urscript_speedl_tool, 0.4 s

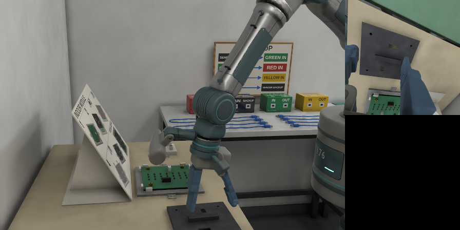R 58 429 746, -15 99 -3, -97 -16 -20, 90. Base. Camera 498, 0 27 96, 100 -2 0

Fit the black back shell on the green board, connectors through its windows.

speedl(in_tool([-0.026, 0.010, 0.025, 0.00, 0.00, 0.00]), a=5)
rq_move(0)
set_base([0.000, 0.000, 0.000])
